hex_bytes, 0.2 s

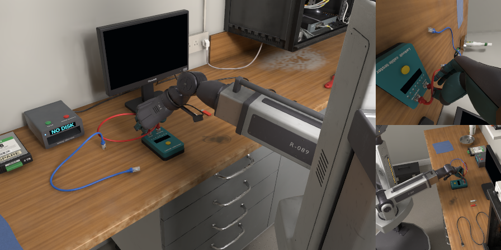R -126 571 875, -28 74 61, -81 16 -57, 14, tips 14 33 121, 24 62 123, 6 61 123, -9 31 79, -18 32 71. Camera 636, 0 54 84, 100 0 0

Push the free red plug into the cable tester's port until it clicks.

800801800800800800F4F7F687F7DE8027AE7EC8067CD7EE8037F17E18067EA7D7
